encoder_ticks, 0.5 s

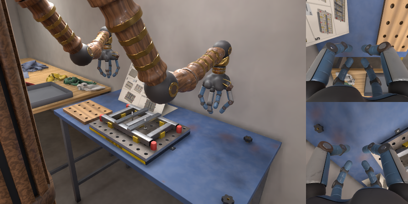R joints 10 25 -10 81 5 -106 -99, 719 -276 1032, 0 0 -100, -15 99 0, 55, tips 0 -40 179, 35 0 178, 0 34 178, -35 0 178. L joints 1 32 37 80 -19 -105 7, 681 512 1057, 0 0 -100, -71 -71 0, 42, tips 0 31 179, 31 0 179, 0 -30 179, -31 0 179. Torso joints 654. Base. Camera -163 -663 1454, 69 61 -39, 67 -74 1
2166,2335,1932,2971,2101,846,926,55,0,-40,179,35,0,178,0,34,178,-35,0,178,2055,2415,2470,2954,1831,851,2123,42,0,31,179,31,0,179,0,-30,179,-31,0,179,654,0,0,2048

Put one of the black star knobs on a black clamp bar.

2205,2407,1937,2875,2107,872,855,53,0,-37,179,37,0,179,0,36,179,-37,0,179,2055,2414,2470,2954,1831,850,2123,42,0,31,179,31,0,179,0,-30,179,-31,0,179,654,0,0,2048
